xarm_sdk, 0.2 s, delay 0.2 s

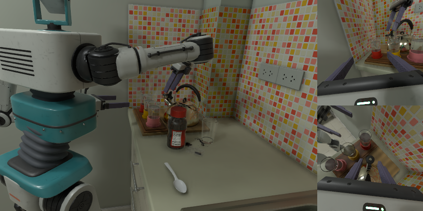R 579 -192 173, 5 45 -89, 99 -11 0, 57. L 436 26 99, 92 -36 -12, -36 -93 -1, 128. Base. Camera -403 -654 437, 84 45 -32, 48 -87 5
right.set_servo_cartesian([578.6, -192.5, 173.5, -179.9, -26.7, 83.8])
right.set_gripper_position(378)
left.set_servo_cartesian([435.9, 26.2, 98.6, -177.6, -82.8, -23.8])
left.set_gripper_position(850)
base.move(0.0, 0.0, 0.0)

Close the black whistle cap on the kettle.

right.set_servo_cartesian([578.7, -189.2, 168.6, -179.8, -26.8, 83.8])
left.set_servo_cartesian([436.0, 26.3, 98.8, -177.6, -82.8, -23.8])
base.move(-0.2, 0.0, 0.0)
